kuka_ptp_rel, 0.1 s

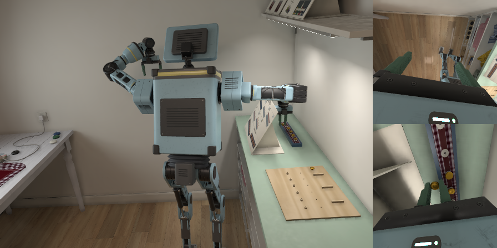R joints 62 84 -59 101 -97 75 7, 386 -525 876, -1 0 -100, 16 -99 0, 20. L joints 148 62 -92 107 118 -115 51, 379 338 1249, 0 0 -100, 0 -100 0, 110. Torso joints 462. Base. Camera -1517 -421 1670, 89 26 -37, 24 -97 -10

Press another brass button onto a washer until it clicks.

R: PTP_REL {A1 0.94, A2 -2.14, A3 0.61, A4 -3.38, A5 -0.50, A6 1.39, A7 -1.98}
R: GRIP(0.0)
L: PTP_REL {A1 0.04, A2 0.07, A3 0.03, A4 0.08, A5 0.03, A6 -0.02, A7 0.03}
